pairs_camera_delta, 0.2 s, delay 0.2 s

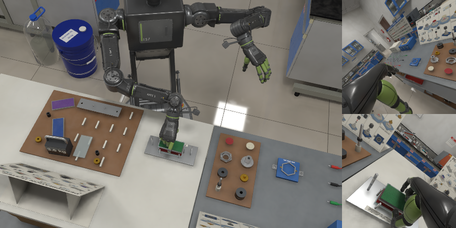R 6 147 1654, 0 65 76, -27 73 -63, 34, tips 15 13 111, 16 80 110, 6 45 63, -10 43 56, -22 42 51. L 378 -179 1623, 14 71 69, -59 -50 63, 96, tips 15 12 123, 21 -106 124, 4 -106 125, -13 -107 122, -28 -104 102. Base. Camera 1510, 2 -56 -83

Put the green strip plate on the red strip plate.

R: position x=-1 y=+6 z=+9 grip=-15 thumb thumb_x=+0 thumb_y=+6 thumb_z=-1 index index_x=+1 index_y=-6 index_z=-2 ring ring_x=+0 ring_y=+0 ring_z=+0 little little_x=+0 little_y=+0 little_z=+0 | L: position x=+0 y=+0 z=+0 | base forward=+0 left=+0 turn_left=+0.0
